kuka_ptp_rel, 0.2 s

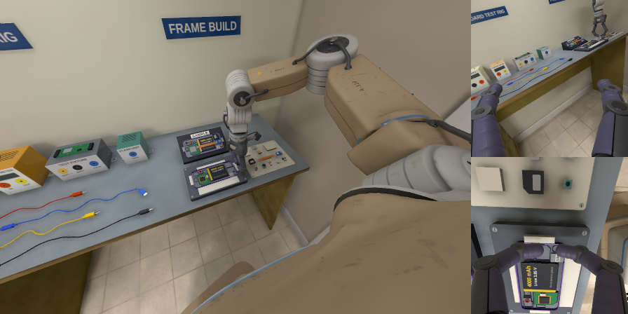R joints 107 38 -117 99 -71 9 -15, 409 -303 863, 1 -1 -100, -97 26 -1, 14, tips 0 -15 130, 0 15 131. L joints 106 136 -114 94 -59 74 92, 171 483 980, 72 -70 -7, -69 -68 -25, 126, tips 0 75 146, 0 -74 147. Torso joints 460. Base. Head -37 45. Camera 87 -47 1331, 56 -42 -71, -60 -80 0

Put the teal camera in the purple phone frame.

R: PTP_REL {A1 0.92, A2 7.08, A3 -1.06, A4 4.60, A5 -0.51, A6 -1.95, A7 -2.77}
R: GRIP(13.6)
L: PTP_REL {A1 0.01, A2 -0.08, A3 -0.05, A4 -0.10, A5 0.02, A6 0.03, A7 -0.01}
